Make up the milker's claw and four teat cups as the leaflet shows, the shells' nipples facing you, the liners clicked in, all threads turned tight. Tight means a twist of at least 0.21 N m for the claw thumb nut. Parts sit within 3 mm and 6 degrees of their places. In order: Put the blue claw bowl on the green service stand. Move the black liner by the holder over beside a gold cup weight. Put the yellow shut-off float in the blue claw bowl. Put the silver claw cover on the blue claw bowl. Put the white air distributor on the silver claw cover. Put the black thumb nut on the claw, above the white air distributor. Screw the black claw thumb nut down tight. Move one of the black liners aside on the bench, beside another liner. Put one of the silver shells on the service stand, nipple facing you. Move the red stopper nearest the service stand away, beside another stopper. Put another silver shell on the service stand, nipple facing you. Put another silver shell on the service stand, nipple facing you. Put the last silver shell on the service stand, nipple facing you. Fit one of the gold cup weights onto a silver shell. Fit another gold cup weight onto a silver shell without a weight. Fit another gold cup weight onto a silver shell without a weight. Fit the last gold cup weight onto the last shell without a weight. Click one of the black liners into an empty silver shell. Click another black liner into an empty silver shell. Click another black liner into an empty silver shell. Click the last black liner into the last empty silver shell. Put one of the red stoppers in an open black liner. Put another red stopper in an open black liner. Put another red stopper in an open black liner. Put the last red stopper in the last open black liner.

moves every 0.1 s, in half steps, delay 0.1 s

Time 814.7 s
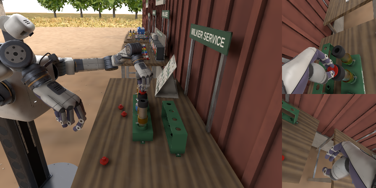C525 R448574358499600499597501477024t515527624i524566625m506567625r490540566l479539559e359555321 L502594469504600499447503585006t516464624i523445625m507442625r490457556l478458551e448582551

L500520500
L502522501
L504526502
L504528502
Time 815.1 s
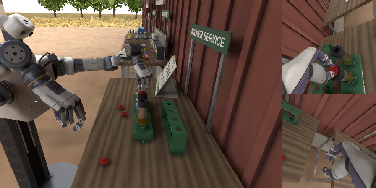C525 R447574358499600499597501477024t515527624i524566625m506567625r490540566l479539559e359555321 L502595469504600499447503585006t516464624i523445625m506442625r490457556l478458551e447583552

L504530502
L504534502
L504538502
L505542503
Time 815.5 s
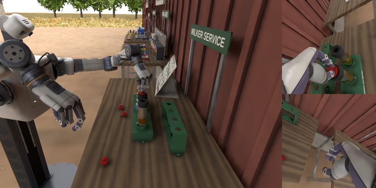C525 R447574358499600499597501477024t515527624i524566625m506567625r490540566l479539559e359555321 L502596469505600498447504585005t516464624i523445625m506442625r490457556l478458551e447584552

L505542503
L504542502
L504542500
L504544500
